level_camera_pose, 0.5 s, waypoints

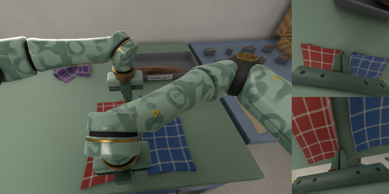R -47 398 98, 0 100 0, 99 0 10, 2. L -67 399 345, 0 100 0, 100 0 10, 2. Base. Head -5 48. Camera 1281, 0 74 67, 100 0 0
R488599275500600500599500510002 L483600336500600500600500510002 B500500500 E500500

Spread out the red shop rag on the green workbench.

R489600275500600501599499510013 L484600336500600501600500510013
